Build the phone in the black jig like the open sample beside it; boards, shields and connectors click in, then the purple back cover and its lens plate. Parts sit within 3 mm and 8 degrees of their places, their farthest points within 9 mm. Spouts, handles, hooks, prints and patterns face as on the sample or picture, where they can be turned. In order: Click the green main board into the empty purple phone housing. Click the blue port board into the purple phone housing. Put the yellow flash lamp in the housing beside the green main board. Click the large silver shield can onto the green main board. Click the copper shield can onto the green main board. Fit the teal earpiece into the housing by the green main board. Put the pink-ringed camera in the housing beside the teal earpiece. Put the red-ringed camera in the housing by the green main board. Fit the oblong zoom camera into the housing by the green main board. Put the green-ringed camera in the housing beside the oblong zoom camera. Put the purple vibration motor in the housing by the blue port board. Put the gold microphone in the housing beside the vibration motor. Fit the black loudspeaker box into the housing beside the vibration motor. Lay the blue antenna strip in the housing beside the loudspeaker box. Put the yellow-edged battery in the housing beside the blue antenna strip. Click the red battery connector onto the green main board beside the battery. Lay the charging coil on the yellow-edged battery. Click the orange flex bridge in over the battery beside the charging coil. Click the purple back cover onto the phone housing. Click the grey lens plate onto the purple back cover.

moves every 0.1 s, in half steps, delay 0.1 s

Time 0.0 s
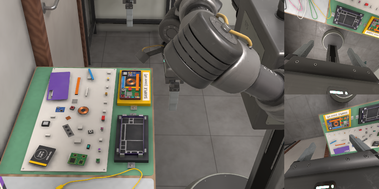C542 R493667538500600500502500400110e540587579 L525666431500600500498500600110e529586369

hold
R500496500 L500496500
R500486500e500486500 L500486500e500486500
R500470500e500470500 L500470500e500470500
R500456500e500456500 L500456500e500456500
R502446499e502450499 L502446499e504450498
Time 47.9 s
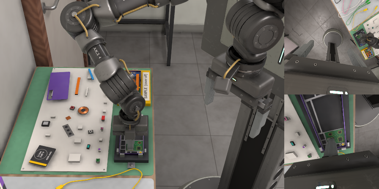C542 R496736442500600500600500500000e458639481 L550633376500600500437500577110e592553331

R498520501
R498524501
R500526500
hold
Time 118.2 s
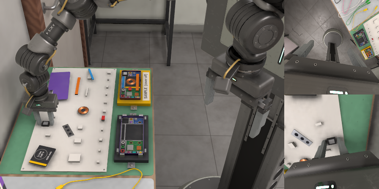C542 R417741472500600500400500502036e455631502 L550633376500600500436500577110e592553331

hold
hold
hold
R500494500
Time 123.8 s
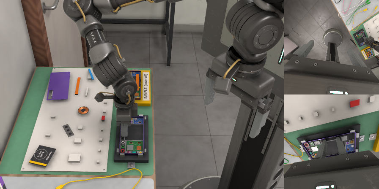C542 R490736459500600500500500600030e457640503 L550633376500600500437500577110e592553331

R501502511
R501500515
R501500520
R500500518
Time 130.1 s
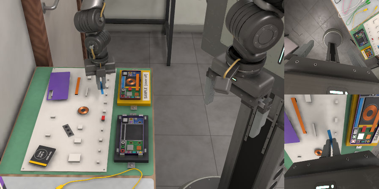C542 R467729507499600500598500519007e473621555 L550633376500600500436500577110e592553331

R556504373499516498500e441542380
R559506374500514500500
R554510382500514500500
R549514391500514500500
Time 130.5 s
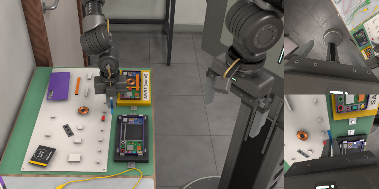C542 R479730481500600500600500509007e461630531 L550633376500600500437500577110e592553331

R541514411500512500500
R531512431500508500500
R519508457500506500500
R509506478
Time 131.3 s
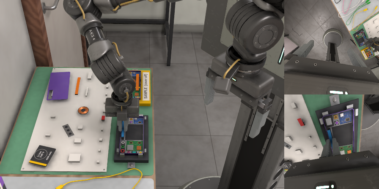C542 R489733459500600500600500500007e457639505 L550633376500600500437500577110e592553331

hold
R501504502
R501508502
R498510501
R500508500
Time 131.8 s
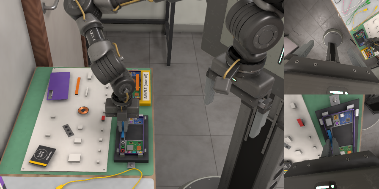C542 R489734460500600500600500500007e458640505 L550633376500600500436500577110e592553331

R500506500
hold
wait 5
R500500500500500500505
hold
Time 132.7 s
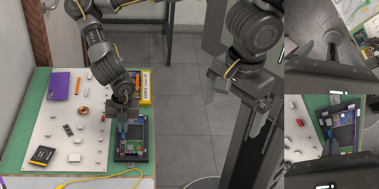C542 R489735460500600500600500500007e458640505 L550633376500600500436500577110e592553331

hold
hold
hold
hold
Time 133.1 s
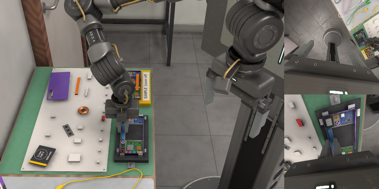C542 R489735460500600500600500500012e458640505 L550633376500600500437500577110e592553331

hold
hold
hold
hold
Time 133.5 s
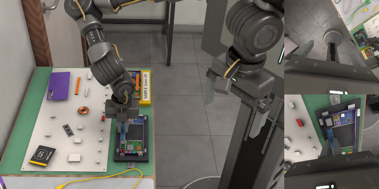C542 R489735460500600500600500500012e458640505 L550633376500600500437500577110e592553331

hold
hold
hold
hold
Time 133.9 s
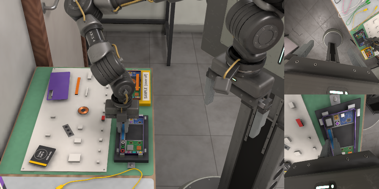C542 R489735460500600500600500500012e458640505 L550633376500600500437500577110e592553331

hold
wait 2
R500494500
R499490498500500500540
R487484495500492500540
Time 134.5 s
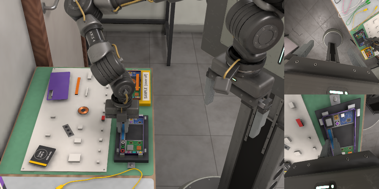C542 R489735460500600500600500500012e458640505 L550633376500600500437500577110e592553331

R470482488500482500540
R444484476500468500540e489468496
R421486465499454498540
R399490458500442500529
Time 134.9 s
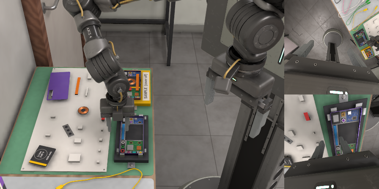C542 R483732457500600500599500511055e457636505 L550633376500600500436500577110e592553331

R389492454500436500500
R383496452500432500500
R382498453500430500500e493476454
R384502454500432500500e496480442
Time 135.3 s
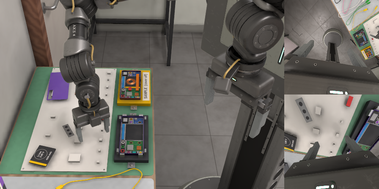C542 R461730448501600500586499552084e455631501 L550633376500600500436500577110e592553331

R383504452498432501500e499484429
R391508455499434503500
R401510461499440503500
R417510467501452502500
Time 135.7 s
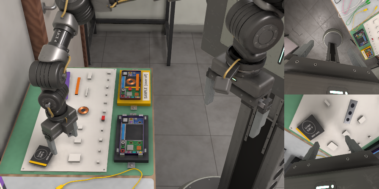C542 R439731439501600500553499585084e455628487 L550633376500600500436500577110e592553331

R439510474501464502500
R463508484501476502500
R481506494498486501500
R492502497
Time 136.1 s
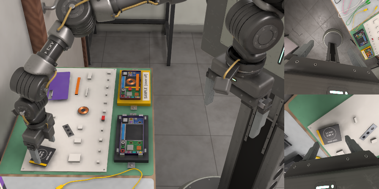C542 R425733433501600501528499596084e458630473 L550633376500600500437500577110e592553331

hold
R500500500
hold
hold
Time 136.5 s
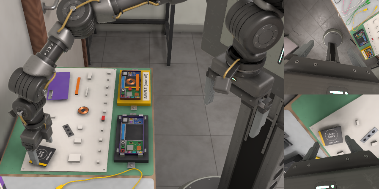C542 R424733433501600500526500597084e458630472 L550633376500600500437500577110e592553331

R500506500
R501512502
R503518501
R502520499
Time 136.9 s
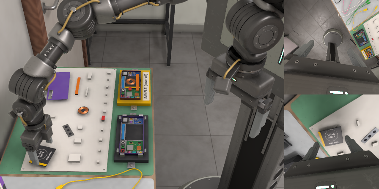C542 R424735433501600500526500597084e458631472 L550633376500600500436500577110e592553331

R500520500
R500516500
R500508500501500502500
hold
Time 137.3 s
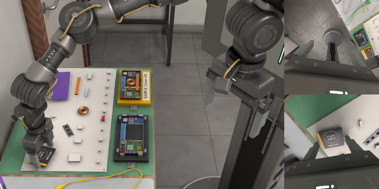C542 R424738433501600500526500597084e459634470 L550633376500600500436500577110e592553331

hold
R500500500
R500500500500500500488
hold
hold
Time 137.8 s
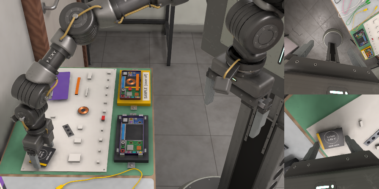C542 R424739433500600500526500597084e460634470 L550633376500600500436500577110e592553331

hold
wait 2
R500490500
R503480501
R513470505500498500500
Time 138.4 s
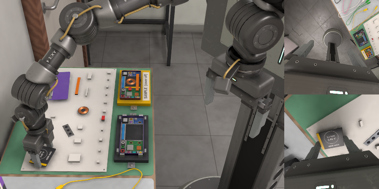C542 R424738433500600500526500597075e459634470 L550633376500600500437500577110e592553331

R529468510500496500500
R556468519500494500500
R580472528500492500500
R602480535499490498500e484474572
